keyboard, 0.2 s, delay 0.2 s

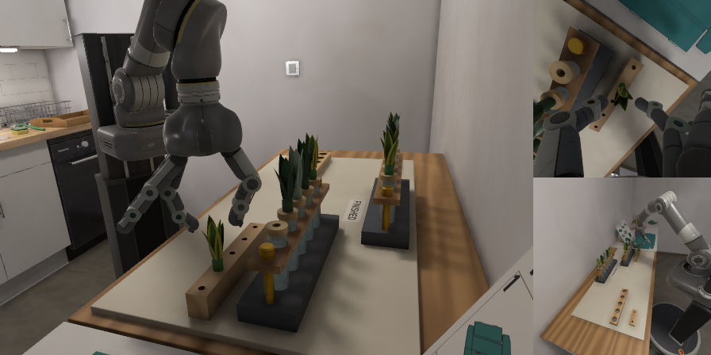R -97 230 540, 0 100 0, -99 0 -14, 45, tips 0 -36 176, 30 125 157, 0 33 178, -30 124 158. Camera 380, -2 30 95, 100 5 0

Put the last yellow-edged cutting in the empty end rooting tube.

> f20 x15 thumb 0 3 0 middle 0 -3 0
